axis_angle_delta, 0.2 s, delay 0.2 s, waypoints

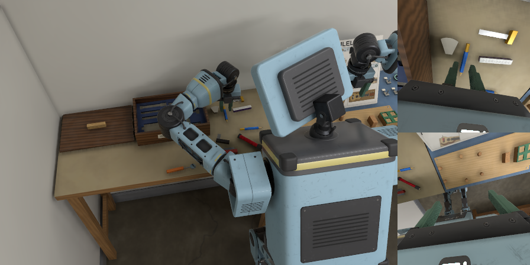R 322 -174 272, 0 0 -100, 0 -100 0, 110. L 533 215 47, 0 0 -100, -5 -100 0, 26. Base. Camera -473 448 1183, 62 -7 -79, -14 -99 -3

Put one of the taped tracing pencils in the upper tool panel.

right position: 0.0 0.0 0.0
left position: 0.0 0.0 -0.8; rotation: -0.16 -0.06 0.99 0.6
base: 0.0 0.0 0.0
